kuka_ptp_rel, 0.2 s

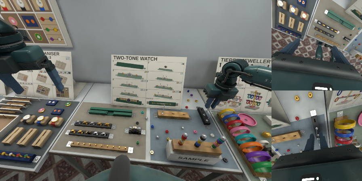R joints 92 75 -97 99 -91 85 35, 427 -423 94, -1 0 -100, -20 -98 1, 18. L joints 114 57 -88 108 -71 106 -126, 403 259 289, 1 0 -100, 0 -100 0, 110. Torso joints 316. Base. Camera 114 -10 494, 76 -9 -64, -11 -99 0

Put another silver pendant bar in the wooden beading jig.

R: PTP_REL {A1 -1.72, A2 -0.23, A3 -1.10, A4 -0.30, A5 -0.82, A6 -2.68, A7 0.04}
L: PTP_REL {A1 -0.04, A2 0.01, A3 0.00, A4 0.06, A5 -0.03, A6 -0.04, A7 0.04}
